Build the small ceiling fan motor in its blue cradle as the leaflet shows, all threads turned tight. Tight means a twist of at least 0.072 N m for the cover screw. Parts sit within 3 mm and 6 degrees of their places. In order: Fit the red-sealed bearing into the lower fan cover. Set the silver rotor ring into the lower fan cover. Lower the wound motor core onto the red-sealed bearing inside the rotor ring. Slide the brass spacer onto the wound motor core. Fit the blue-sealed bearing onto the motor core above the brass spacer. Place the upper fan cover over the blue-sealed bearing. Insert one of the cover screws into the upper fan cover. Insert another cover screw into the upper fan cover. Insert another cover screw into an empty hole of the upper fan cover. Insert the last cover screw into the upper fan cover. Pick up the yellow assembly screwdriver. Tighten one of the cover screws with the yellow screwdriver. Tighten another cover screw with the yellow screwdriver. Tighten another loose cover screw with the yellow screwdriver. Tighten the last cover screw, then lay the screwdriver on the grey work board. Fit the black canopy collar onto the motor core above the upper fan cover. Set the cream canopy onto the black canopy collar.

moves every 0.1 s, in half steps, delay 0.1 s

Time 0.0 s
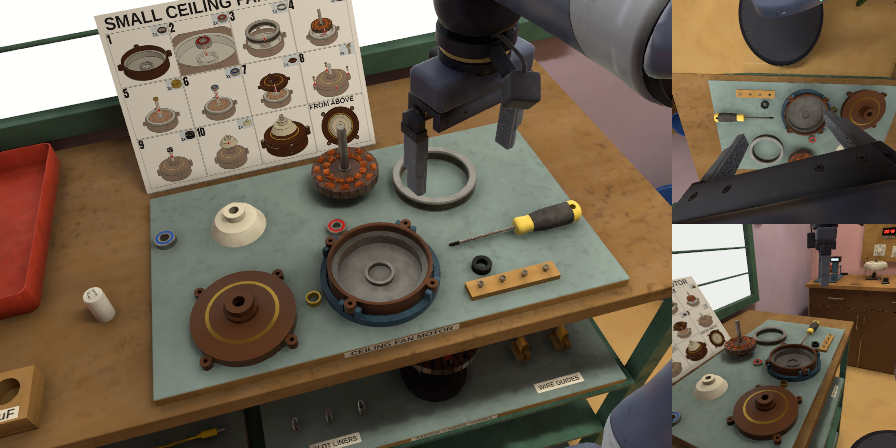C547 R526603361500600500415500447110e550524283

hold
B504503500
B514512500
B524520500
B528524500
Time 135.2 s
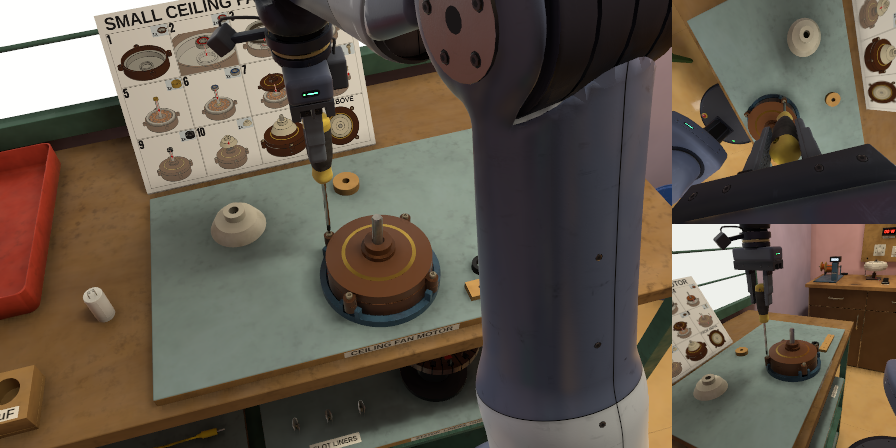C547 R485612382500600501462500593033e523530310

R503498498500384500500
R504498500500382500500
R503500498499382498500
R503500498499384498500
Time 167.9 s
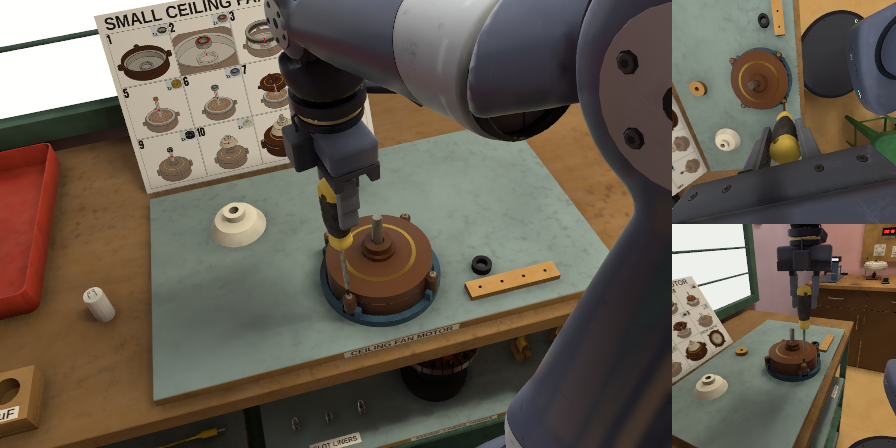C547 R494612355500600500560500420033e534524287

R498498501500382500500
R500498500500382500500
R500500500500382500500
R500500500500392500500
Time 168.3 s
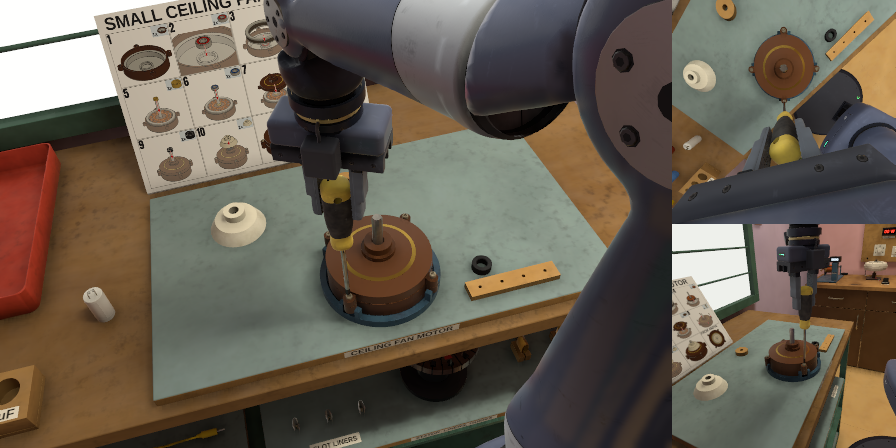C547 R493612355500600500600500496033e534524287

R500504500500432500500
R500506500
R500508500500496500500
R500506500
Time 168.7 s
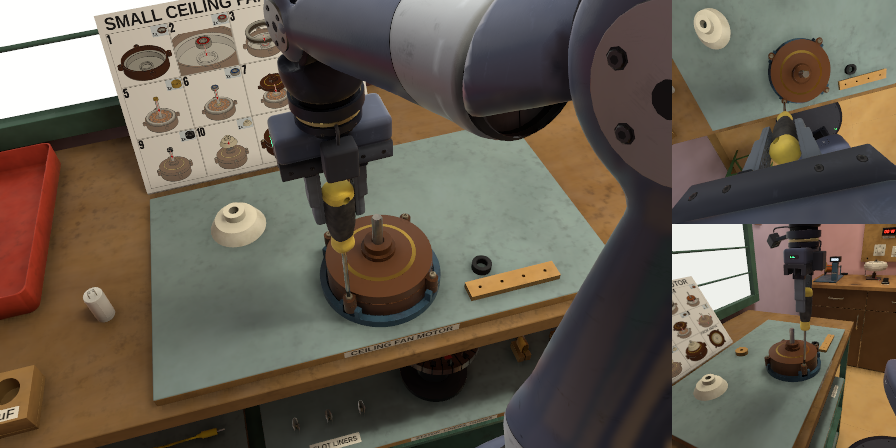C547 R493613355500600500597500526033e534524287

hold
hold
R503502501498550501500
R503502501499600503500
R502502499501618502500
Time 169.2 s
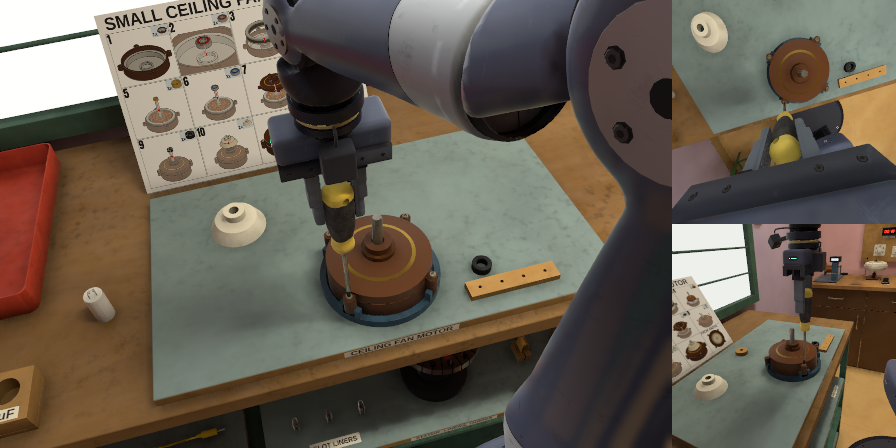C547 R493613355500600500600500502033e534524287

R502502499500620500500
R502502499498618501500
R502502499499618503500
R501502497499620503500
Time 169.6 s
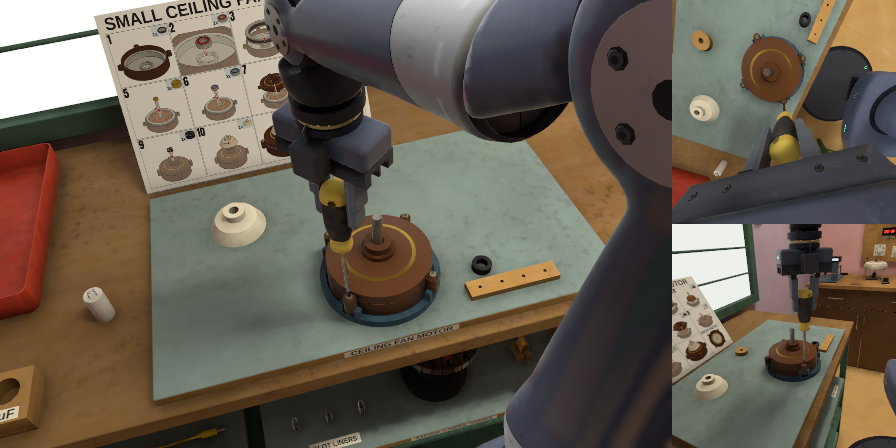C547 R493613355500600500565500424033e534524287

R501502497499620503500
R499502498499618503500
R499502498499620503500
R499502498499620503500
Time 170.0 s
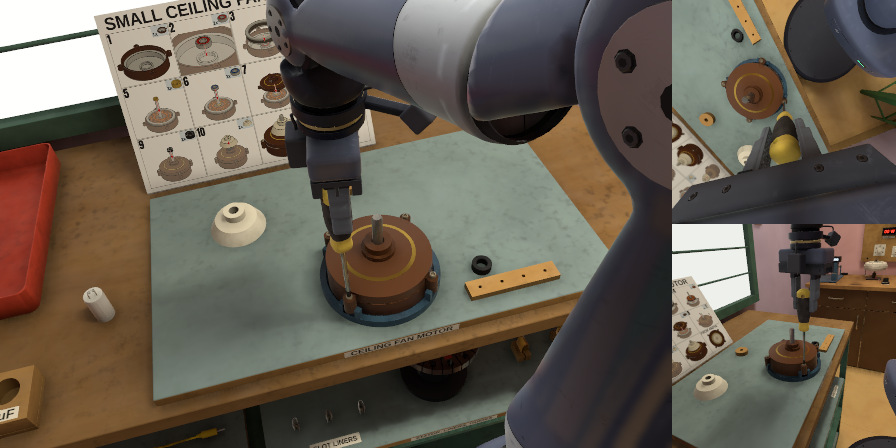C547 R494613354501600500482500402033e534524287

R499502498499618503500
R497502499499620503500
R497502499499620503500
R497502499499620503500
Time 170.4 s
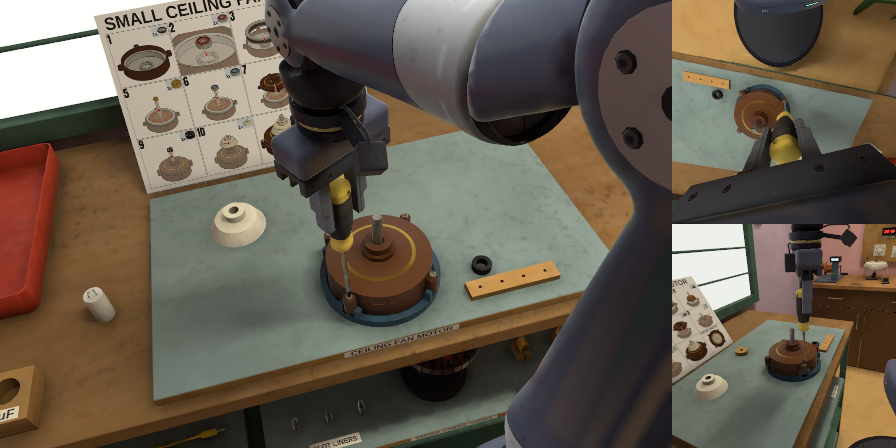C547 R493613354501600500413500451033e534524287

R497502499501620502500
R498502501501620502500
R498502501499618503500
R499502503499620503500
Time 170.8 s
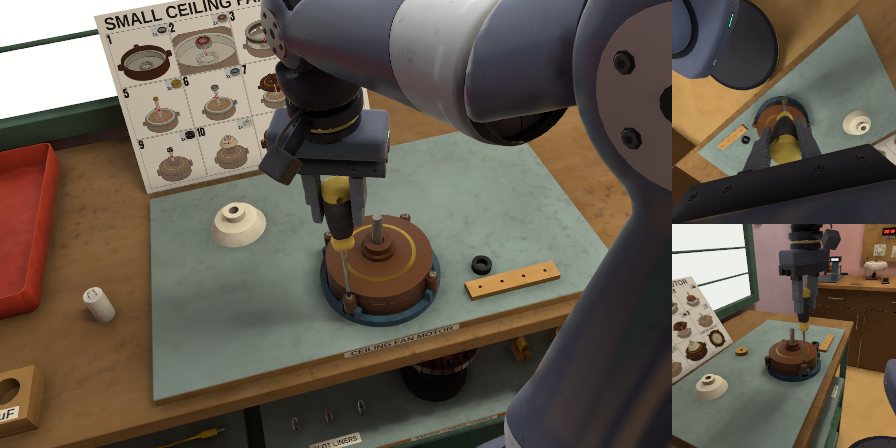C547 R493613354501600500407501538033e534524287

R499502503501620502500
R499502503501620502500
R499500503501612502500
R501494502501570502500
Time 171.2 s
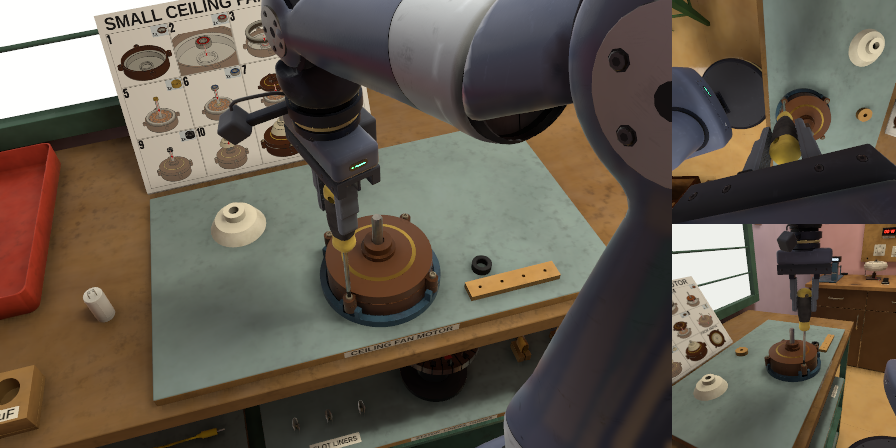C547 R493613354500600500470500595033e534524287

R501488502500516500500
R500488500500454500500
R501496497500406500500
R502500496500388500500
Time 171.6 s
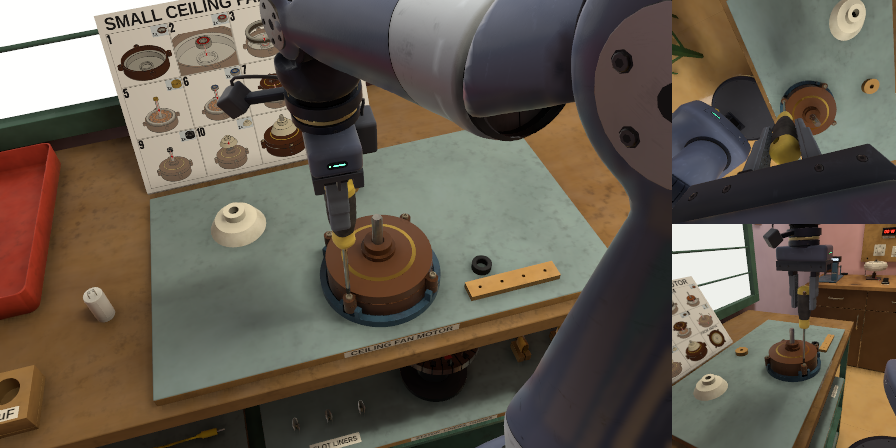C547 R492612354500600500465500594033e534524287

R503500498500384500500
R503498501500384500500
R503498501499384498500
R502500499499382498500
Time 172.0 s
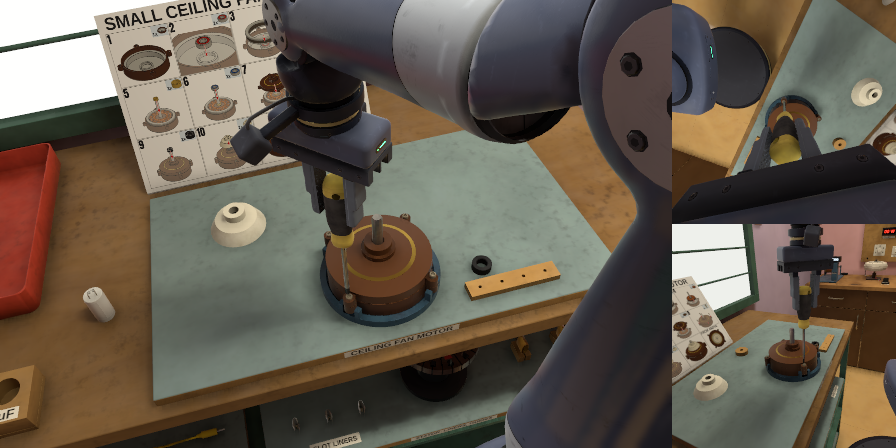C547 R493612354500600500406500534033e535524286

R503500498500380500500
R504500500500380500500
R504498502500382500500
R501500502500382500500
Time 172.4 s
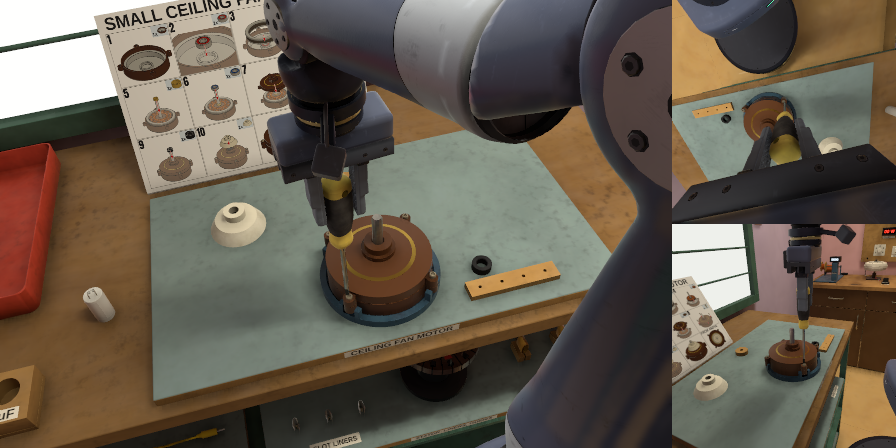C547 R493612354500600500415500448033e535524286

R503500501502382499500
R503500501502382499500
R501498502500382500500
R499498503500382500500
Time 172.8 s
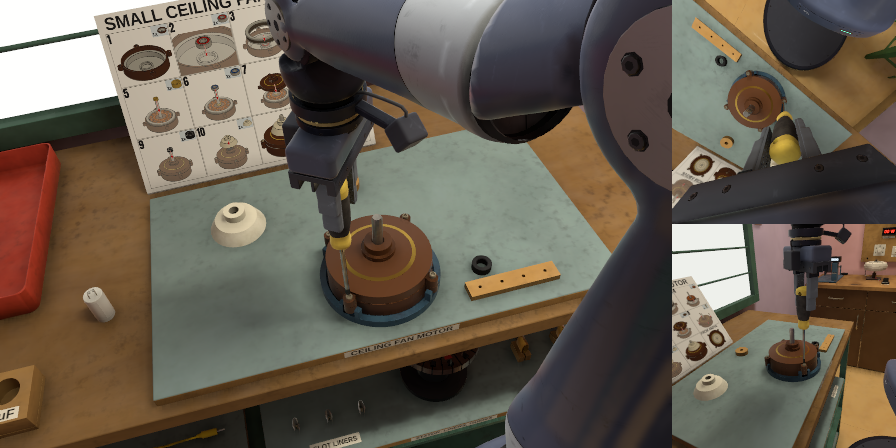C547 R493612354500600500486500401033e535524286

R501500502500382500500
R501500502500384500500
R501500502502384499500
R499498503502384499500
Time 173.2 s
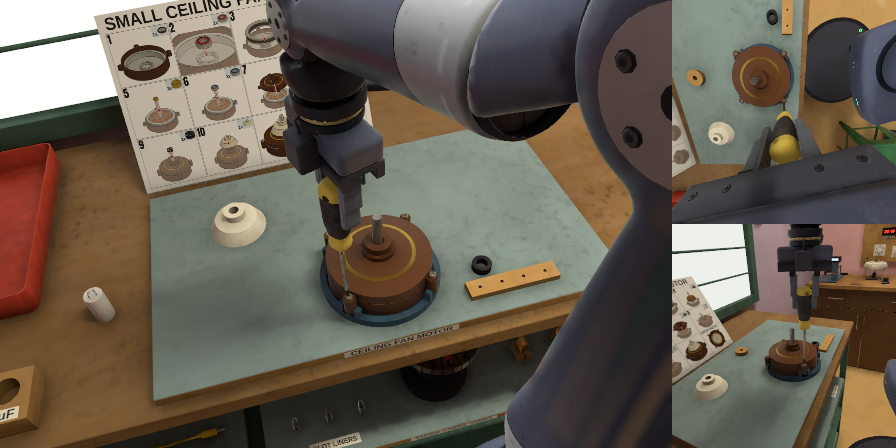C547 R493612355500600500568500427033e534524287

R498498501500382500500
R500500500500382500500
R500500500500390500500
R500502500500432500500
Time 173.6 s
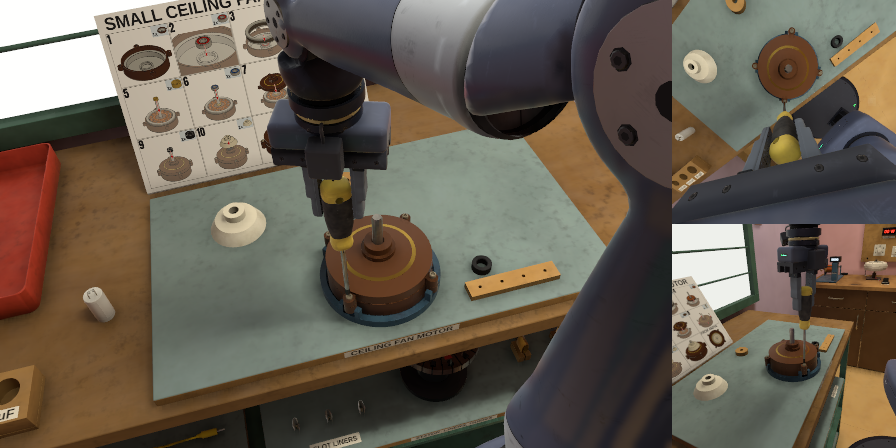C547 R493612355500600500600500506033e534524287

R500506500500476500500
R502508499
R500506500500500500500
hold
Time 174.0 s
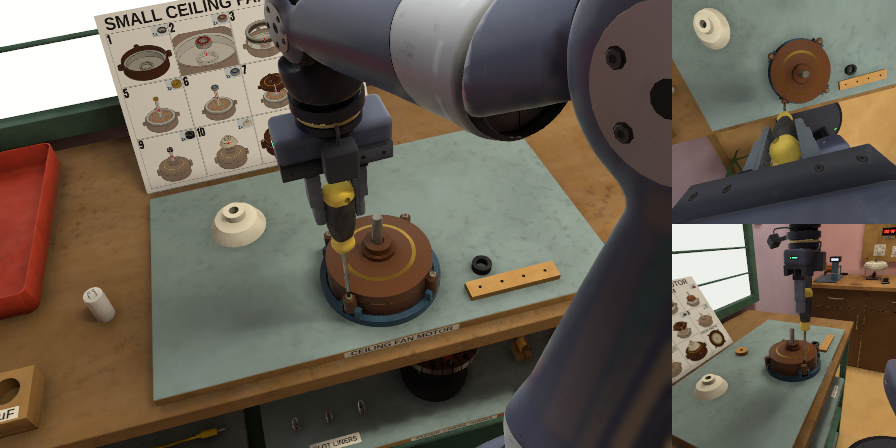C547 R493613355500600500597500526033e534524288

R500502500
hold
hold
R502502499500548500500
R502502499498596501500
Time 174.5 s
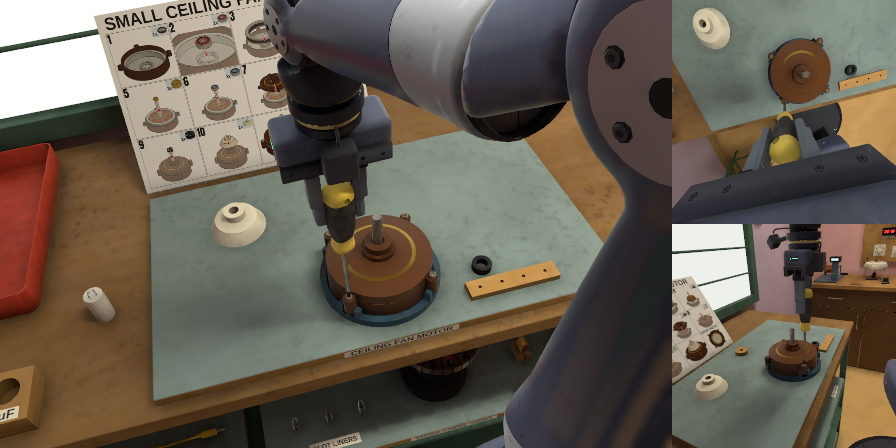C547 R493613355500600500599500512033e534524288

R503502501499614503500
R502502499499618503500
R502502499498618501500
R501502497498616501500
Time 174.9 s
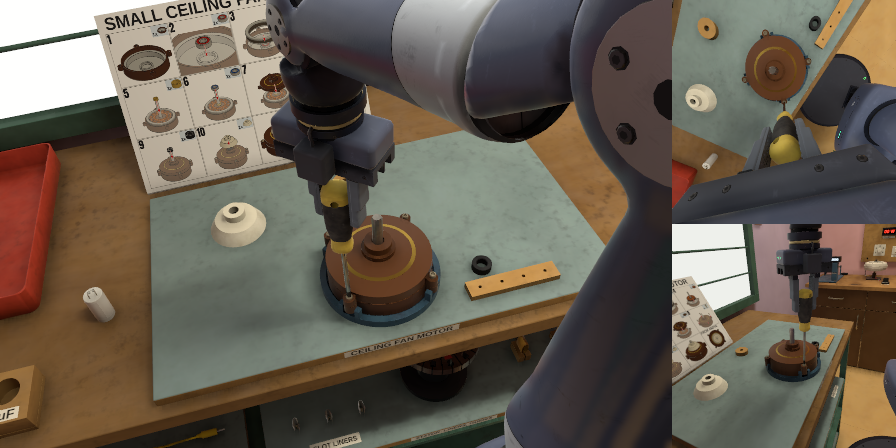C547 R493613355500600500575500433033e534524287

R501502497499616503500
R501502497499616503500
R499502498499616503500
R499502498499618503500
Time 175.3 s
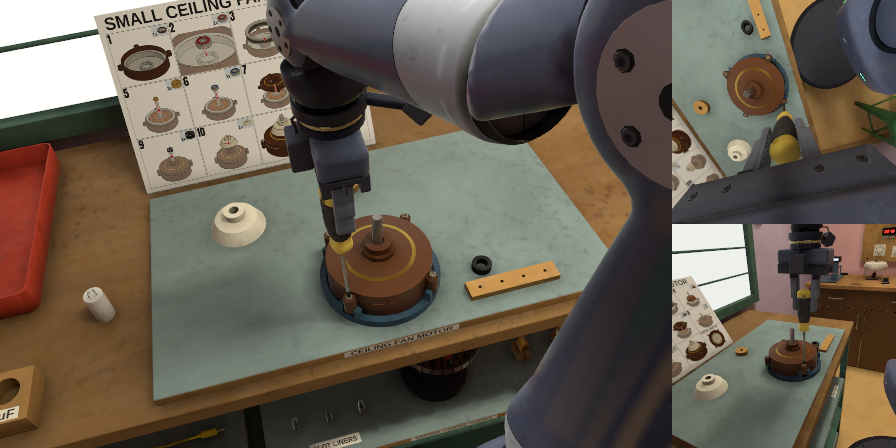C547 R494614354501600500498500400033e534524287

R499502498499618503500
R499502498499610503500
R499502498499570503500
R500502500499528503500
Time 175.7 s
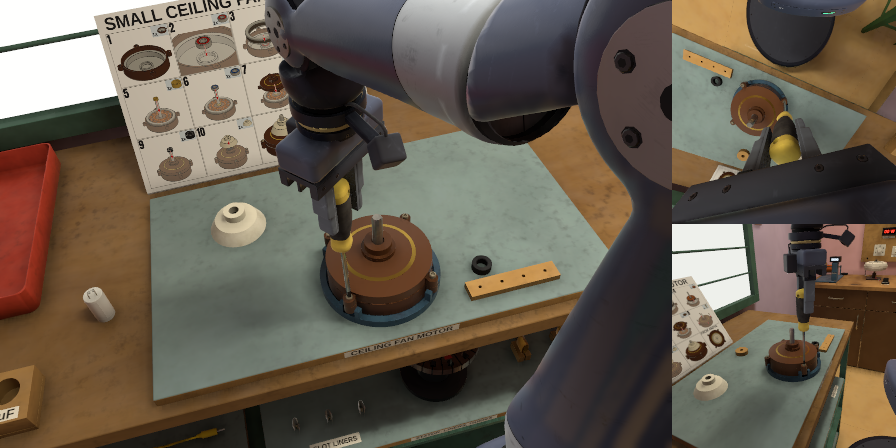C547 R494614354501600500433500425033e534524287

hold
hold
R498502501500496500500
R500498500500490500500
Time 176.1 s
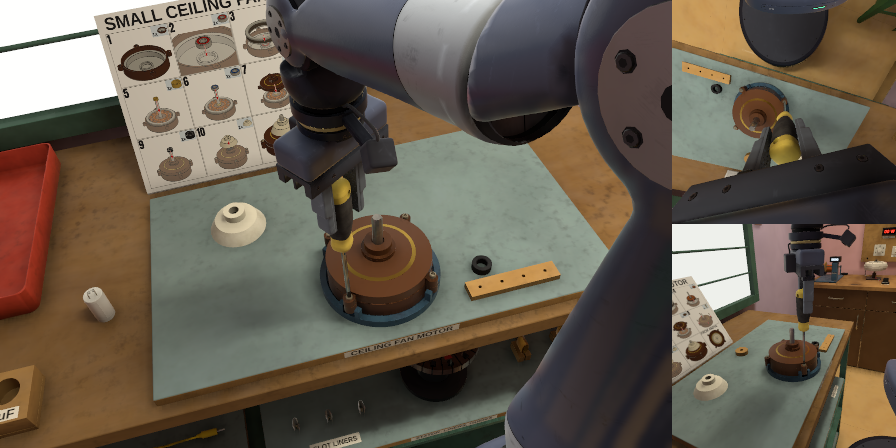C547 R493614354501600500433500426033e534524287

R503484501499488503500
R508470502499482503500
R522470506500450500500
R537480511502416499500
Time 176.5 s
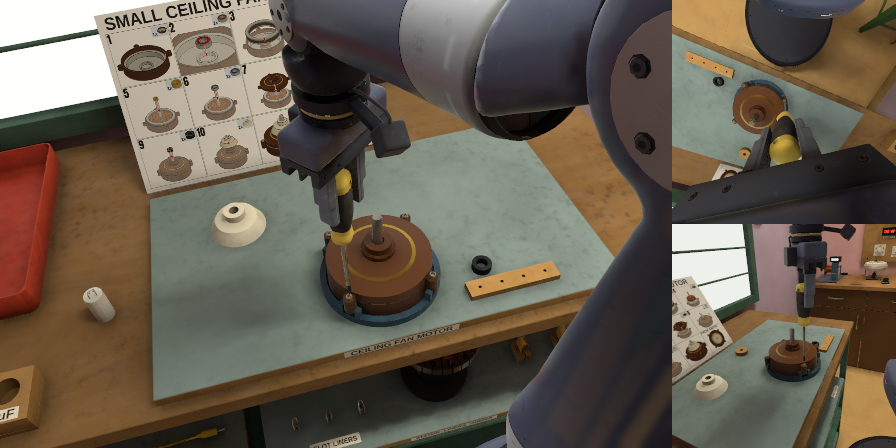C547 R495609355500600500450500413033e536524285

R546490515500402500500
R548496514500398500500
R548500514502396499500
R547500512502396499500
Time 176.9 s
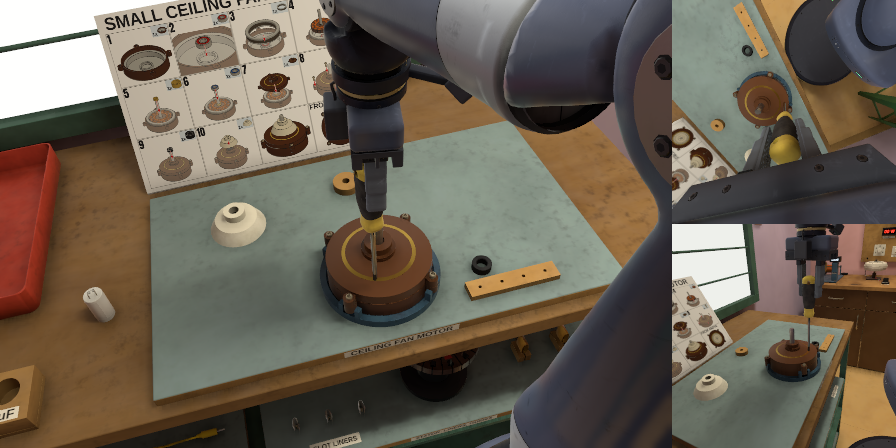C547 R505608358499600500523500403033e537524283

R545500513501394497500
R543498514501396497500
R545498513500396500500
R542500512500402500500
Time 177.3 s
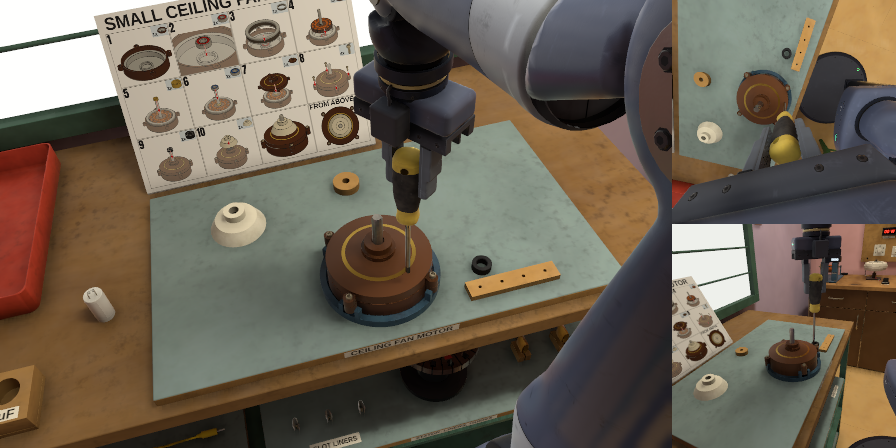C547 R515608360500600500585500447033e537524283

R536508509502416499500
R526516508502438499500
R514512503500466500500
hold
